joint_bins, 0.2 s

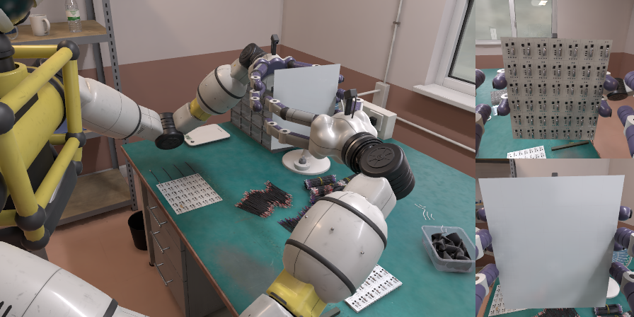R joints 61 13 -38 77 122 -68 33, 753 111 470, -21 98 -1, 98 21 0, 179, tips 29 -105 236, 29 100 235, -29 101 235, -29 -104 235. L joints 43 33 -12 103 -69 65 -128, 740 172 496, 20 -98 0, -98 -20 0, 202, tips 29 117 235, 29 -117 234, -29 -117 234, -29 117 234. Torso joints 603. Camera 468 -819 854, 10 87 -49, 99 -10 1

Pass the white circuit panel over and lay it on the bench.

127 128 128 128 128 128 128 208 128 128 128 128 128 128 128 128 128 128 128 128 128 128 128 128 128 128 128 255 128 128 128 128 128 128 128 128 128 128 128 128 128
